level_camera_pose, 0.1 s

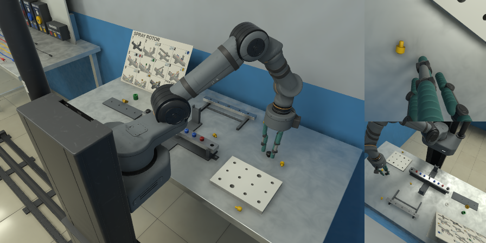R 344 742 776, 0 100 0, -82 0 -58, 37. Base. Camera 777, -1 61 79, 100 1 0
R586686444500600500418500442037 B500500500

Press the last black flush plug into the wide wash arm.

R586688444
